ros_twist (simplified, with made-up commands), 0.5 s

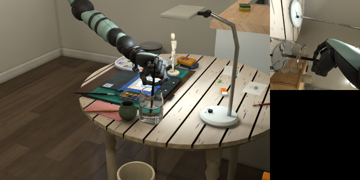R 655 -325 157, 35 -83 -43, 93 30 19, 0, tips 15 36 108, 21 52 110, 5 45 65, -12 42 58, -28 39 53. Camera 1081 -1227 612, -44 79 -43, 88 48 -2

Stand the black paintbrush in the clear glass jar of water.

twist: {linear: {x: 0.002, y: -0.006, z: -0.045}, angular: {x: 0.00, y: 0.00, z: 0.00}}
gripper: {position: 0.000}
thumb: {thumb_x: 0.000, thumb_y: 0.000, thumb_z: 0.000}
index: {index_x: 0.000, index_y: 0.000, index_z: 0.000}
middle: {middle_x: 0.000, middle_y: 0.000, middle_z: 0.000}
ring: {ring_x: 0.000, ring_y: 0.000, ring_z: 0.000}
little: {little_x: 0.000, little_y: 0.000, little_z: 0.000}
